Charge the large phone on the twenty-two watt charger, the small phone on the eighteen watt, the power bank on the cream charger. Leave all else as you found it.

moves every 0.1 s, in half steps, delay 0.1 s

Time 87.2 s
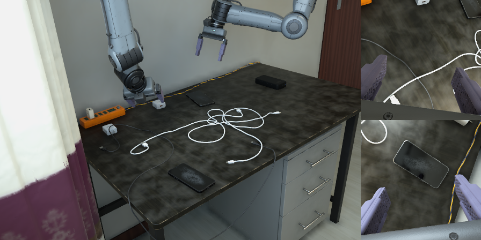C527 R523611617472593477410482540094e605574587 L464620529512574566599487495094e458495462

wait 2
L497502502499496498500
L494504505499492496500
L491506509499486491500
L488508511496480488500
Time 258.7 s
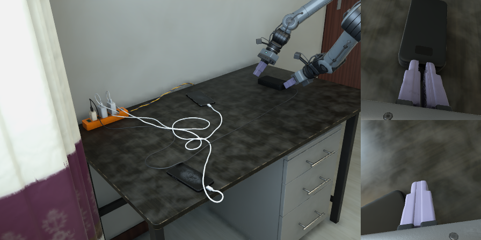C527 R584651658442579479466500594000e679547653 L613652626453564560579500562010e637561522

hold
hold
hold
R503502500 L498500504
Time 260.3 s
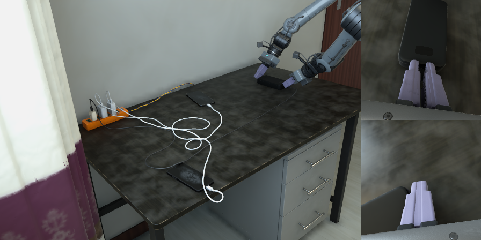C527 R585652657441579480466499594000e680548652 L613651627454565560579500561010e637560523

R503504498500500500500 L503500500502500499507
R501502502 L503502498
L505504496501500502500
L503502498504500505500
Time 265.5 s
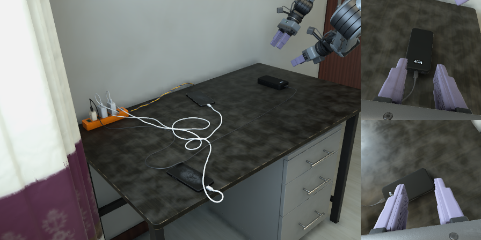C527 R605613656441579481466498594040e715530682 L620620617450558564579500561040e621554504

hold
hold
hold
hold
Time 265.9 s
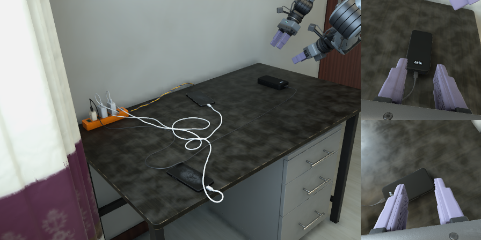C527 R605613656441579481466498594040e715530682 L620619617450558564579500561040e620553504

hold
hold
hold
hold
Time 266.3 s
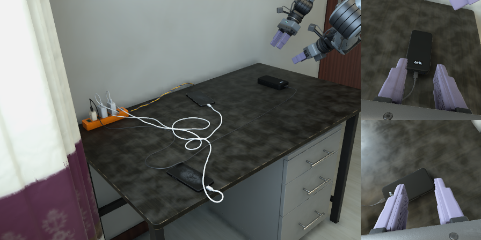C527 R605613656441579481466498594040e715530682 L620619617450558564579500561040e620553504

hold
hold
hold
hold
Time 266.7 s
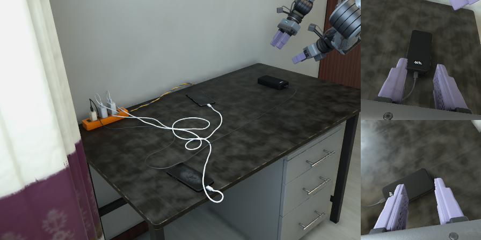C527 R605613656441579481466498594040e715530682 L620619617450558564579500561040e620553504

hold
hold
hold
hold
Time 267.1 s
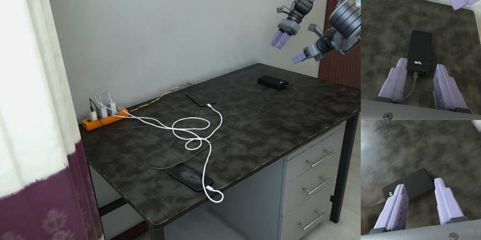C527 R605613656441579481466498594040e715530682 L620619617450558564579500561040e620553504

done
